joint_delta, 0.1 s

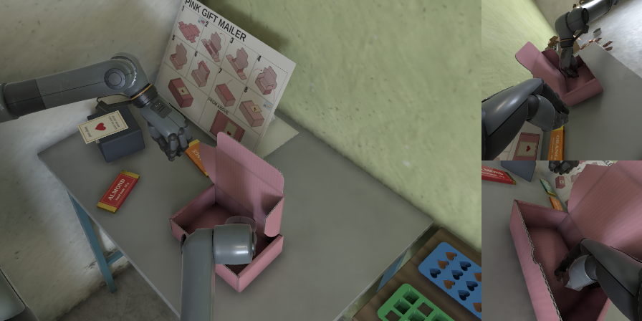R joints 17 26 -38 107 27 -66 8, 534 -50 18, -1 -1 -100, 76 65 -1, 0, tips 14 45 122, 24 49 124, 6 52 124, -13 51 121. L joints 30 58 -27 103 94 -69 -43, 556 195 130, 1 -9 -100, -26 96 -9, 0, tips 16 -40 123, 24 -51 125, 6 -50 124, -13 -52 121. Torso joints 669. Base. Camera 138 -507 1024, 44 49 -75, 74 -68 0

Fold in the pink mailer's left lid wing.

R498498493484498507496500t506523489i499487494m500494497r500501501 L494479521463519525468500t501498499i500502499m500501500r499500500 B500500500
